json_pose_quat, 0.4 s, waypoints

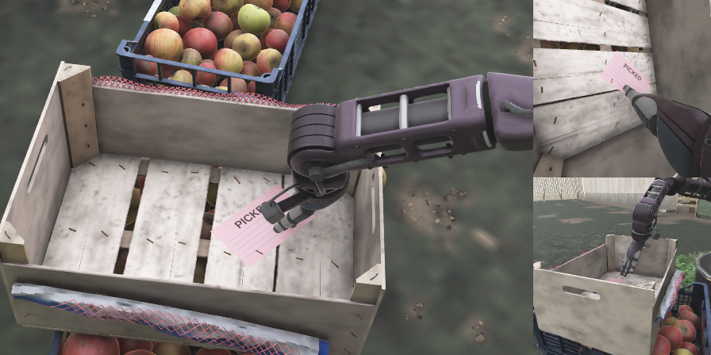R 561 -106 336, -55 -5 -83, 81 -26 -52, 23, tips 47 87 63, 22 118 85, 4 128 86, -15 122 82, -33 101 74. Camera 218 340 1122, 46 -45 -76, -67 -74 3
{"arm": {"position": [0.561, -0.106, 0.336], "rotation": [0.155, -0.756, -0.587, 0.244], "gripper": 0.023, "thumb": [0.047, 0.087, 0.063], "index": [0.022, 0.118, 0.085], "middle": [0.004, 0.128, 0.086], "ring": [-0.015, 0.122, 0.082], "little": [-0.033, 0.101, 0.074]}}

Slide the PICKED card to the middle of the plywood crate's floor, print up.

{"arm": {"position": [0.576, -0.117, 0.326], "rotation": [0.165, -0.835, -0.502, 0.154], "gripper": 0.024, "index": [0.023, 0.120, 0.082], "middle": [0.004, 0.129, 0.085], "ring": [-0.014, 0.121, 0.082], "little": [-0.033, 0.105, 0.071]}}
